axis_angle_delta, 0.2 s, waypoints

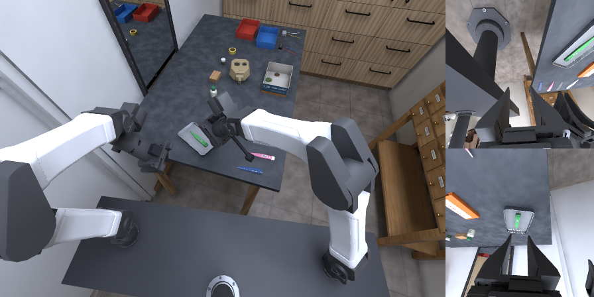R 408 84 122, 36 49 -79, -82 57 -1, 32. L 273 242 145, 1 -55 -84, 99 -9 7, 41. Camera 21 9 731, 51 7 -86, 13 -99 0

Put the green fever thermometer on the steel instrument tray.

done
